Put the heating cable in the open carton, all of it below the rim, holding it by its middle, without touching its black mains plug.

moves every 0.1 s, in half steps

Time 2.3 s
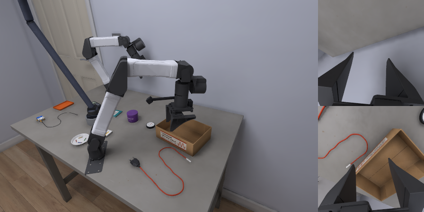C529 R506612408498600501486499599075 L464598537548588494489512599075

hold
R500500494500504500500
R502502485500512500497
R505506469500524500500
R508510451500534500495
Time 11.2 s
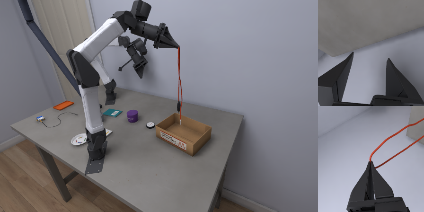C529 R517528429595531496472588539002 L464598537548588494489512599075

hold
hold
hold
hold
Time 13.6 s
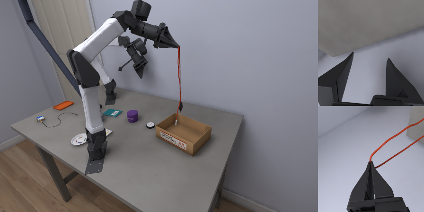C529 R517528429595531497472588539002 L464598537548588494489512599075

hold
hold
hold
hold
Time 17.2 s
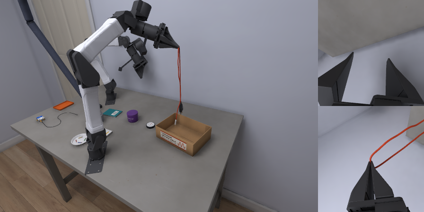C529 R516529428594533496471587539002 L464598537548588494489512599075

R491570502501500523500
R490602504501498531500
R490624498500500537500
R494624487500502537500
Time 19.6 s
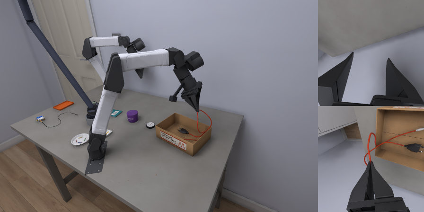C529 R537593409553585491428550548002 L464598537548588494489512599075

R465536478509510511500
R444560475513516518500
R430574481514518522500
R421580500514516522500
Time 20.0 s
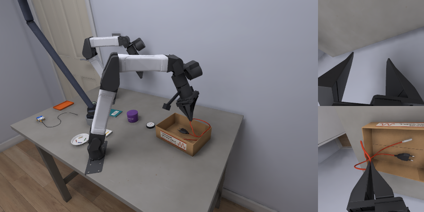C529 R528605406541591492427538557002 L464598537548588494489512599075

R418582519513514524500
R427580535513512524500
R438578554511508522500
R452574566511506522500
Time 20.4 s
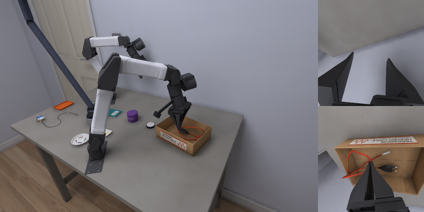C529 R516618412528596496427524563002 L464598537548588494489512599075

R463574564508506522500
R472580553505504524500
R473580542503502524500
R478570533503500521500
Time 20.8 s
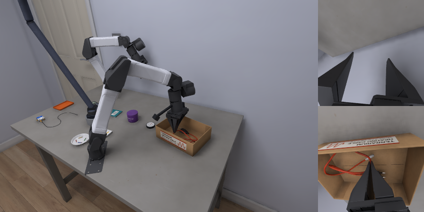C529 R512628420518598499426514566002 L464598537548588494489512599075

R482558529502498517500
R490538519
R495524512
hold
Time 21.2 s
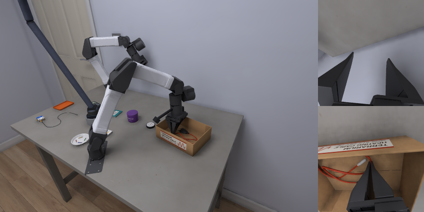C529 R510635423511599499424509565002 L464598537548588494489512599075

hold
hold
hold
hold
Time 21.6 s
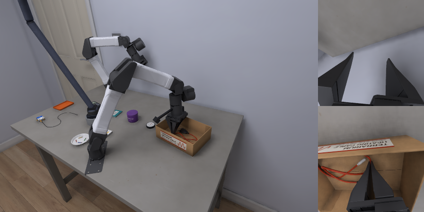C529 R510635423511599499425509565002 L464598537548588494489512599075

hold
hold
hold
hold
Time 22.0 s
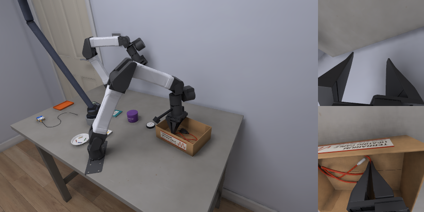C529 R510635423511599499424509565002 L464598537548588494489512599075

hold
hold
hold
hold
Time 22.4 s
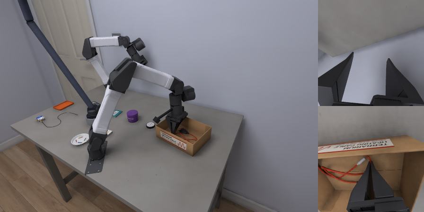C529 R510635423511599499424509565002 L464598537548588494489512599075

hold
hold
hold
hold
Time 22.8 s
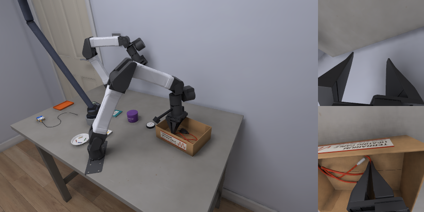C529 R510635423511599499424509565002 L464598537548588494489512599075

hold
hold
hold
hold
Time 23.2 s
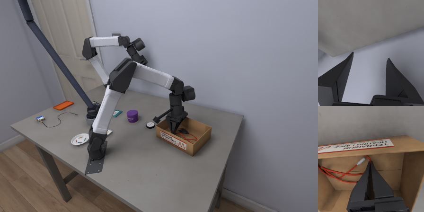C529 R510635423511599499424509565002 L464598537548588494489512599075

R498508507501500502514
hold
hold
hold
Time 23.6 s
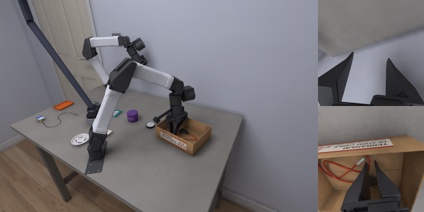C529 R510635423511599499424509565016 L464598537548588494489512599075

R498504504
R500490506
R498468507502500499500
R498432507502500496500
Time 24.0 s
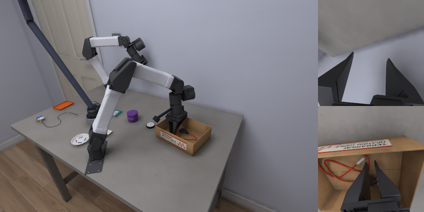C529 R509633423510599498424509565016 L464598537548588494489512599075

R498398507505502490526
R491374505508502482500
R477368501510500475540
R452382491509500474528
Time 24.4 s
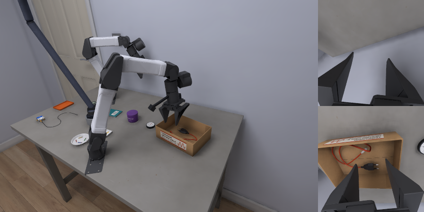C529 R507614423519598502425513565070 L464598537548588494489512599075

R429402480509500476512
R406432468505500485500
R400454462502500490500
R414474466
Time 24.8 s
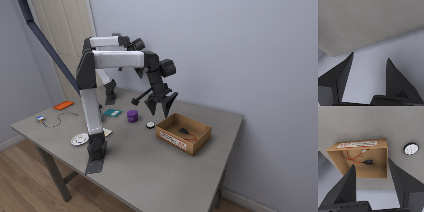C529 R495602419528596506426517566074 L464598537548588494489512599075

R434484473
R461494483
R479496492
R489498496499502498500
